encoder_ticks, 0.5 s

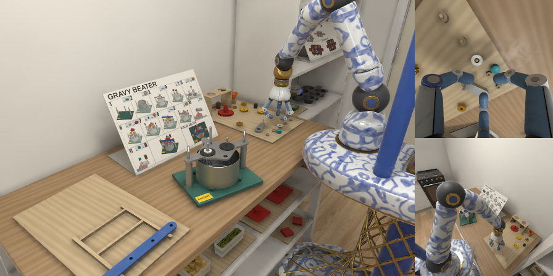R joints -19 23 -31 127 21 35 -141, 417 -44 947, 1 1 -100, -41 91 0, 38, tips 0 -27 133, 23 13 133, -24 13 133. Torso joints 585. Base. Camera -200 1094 1526, 59 -65 -47, -74 -67 0
1826,2307,1700,3490,2289,2443,444,38,0,-27,133,23,13,133,-24,13,133,585,0,0,2048

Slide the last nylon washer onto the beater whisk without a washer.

1893,2342,1714,3490,2322,2416,408,38,0,-27,133,23,13,133,-23,13,133,585,0,0,2048
